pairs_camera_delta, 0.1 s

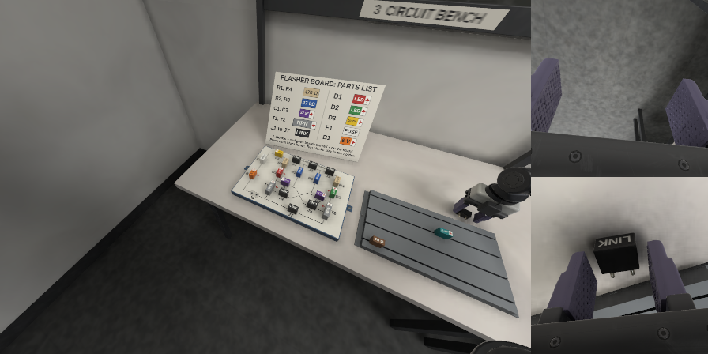R 686 118 599, 0 62 78, 75 52 -41, 47. L -564 126 267, 0 62 79, 43 -71 56, 94. Base. Head -25 52. Camera 551, 0 -62 -79

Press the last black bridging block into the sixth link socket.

R: position x=+0 y=+7 z=+9 rotation rx=+0.2 ry=+0.1 rz=+0.0 | L: position x=+0 y=+0 z=+0 | base forward=+0 left=+0 turn_left=+0.0
